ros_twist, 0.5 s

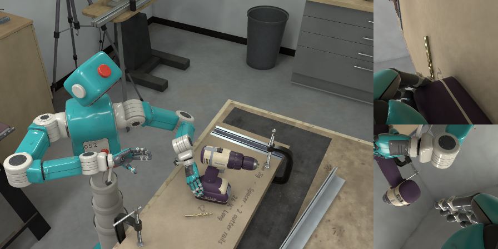R 311 132 1150, 71 70 7, -70 72 -6, 63, tips 10 -8 81, 14 69 82, 3 70 83, -8 70 80, -19 69 68. L 314 325 980, 32 54 -78, -86 51 0, 63, tips 9 13 79, 13 -66 83, 2 -66 83, -9 -66 81, -19 -65 70. Camera 1155 22 2007, -74 22 -64, 29 96 0

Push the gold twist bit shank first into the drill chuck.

right_twist: {linear: {x: 0.000, y: 0.000, z: 0.000}, angular: {x: 0.00, y: 0.00, z: 0.00}}
right_gripper: {position: 0.063}
right_thumb: {thumb_x: 0.000, thumb_y: 0.000, thumb_z: 0.000}
right_index: {index_x: 0.000, index_y: 0.000, index_z: 0.000}
right_middle: {middle_x: 0.000, middle_y: 0.000, middle_z: 0.000}
right_ring: {ring_x: 0.000, ring_y: 0.000, ring_z: 0.000}
right_little: {little_x: 0.000, little_y: 0.000, little_z: 0.000}
left_twist: {linear: {x: -0.003, y: -0.010, z: -0.001}, angular: {x: 0.00, y: 0.00, z: 0.00}}
left_gripper: {position: 0.053}
left_thumb: {thumb_x: 0.003, thumb_y: -0.023, thumb_z: 0.002}
left_index: {index_x: 0.000, index_y: 0.011, index_z: 0.001}
left_middle: {middle_x: -0.001, middle_y: 0.008, middle_z: 0.001}
left_ring: {ring_x: 0.002, ring_y: 0.003, ring_z: 0.001}
left_little: {little_x: 0.000, little_y: 0.000, little_z: 0.000}
